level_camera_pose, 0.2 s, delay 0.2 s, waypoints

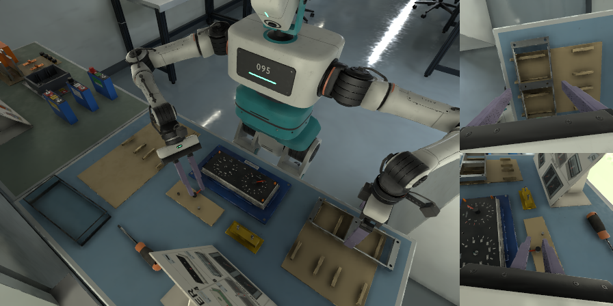R -106 705 448, 36 74 -57, -85 1 -53, 29. L 368 679 316, 0 100 0, -59 0 -81, 128. Base. Camera 748, 0 76 65, 100 -1 0
R474676362536574443415501447029 L592670329500600500441500419128 B500500500

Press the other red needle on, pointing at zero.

R473676362517583447404501471029 L592670329500600500442500419128 B499500500
